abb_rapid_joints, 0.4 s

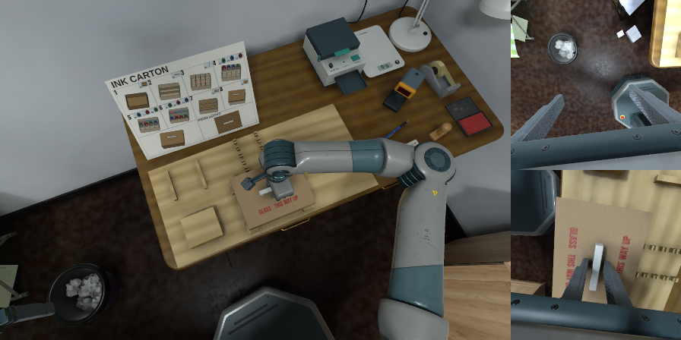R joints 84 50 -82 115 -92 94 -19, 543 -258 106, -1 0 -100, 99 -11 -1, 30. L joints 107 65 -81 112 107 -110 50, 498 392 299, 0 0 -100, 0 -100 0, 128. Torso joints 588. Base. Camera 358 -89 993, 28 -16 -95, -48 -88 1
T_ROB_R: MoveAbsJ [84.1,50.2,-82.2,115.3,-92.0,94.4,-19.0], vmax, fine, tool0;
T_ROB_R: g_MoveTo 29.9;
T_ROB_L: MoveAbsJ [107.4,64.8,-80.8,111.7,106.8,-110.0,50.5], vmax, fine, tool0;
T_ROB_L: g_MoveTo 128.0;
Set_torso [587.8];
Set_base [0.0,0.0,0.0];

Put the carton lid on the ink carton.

T_ROB_R: MoveAbsJ [89.1,49.8,-79.4,114.8,-86.5,99.2,-18.5], vmax, fine, tool0;
T_ROB_R: g_MoveTo 47.5;
Set_base [0.0,-0.2,0.0];
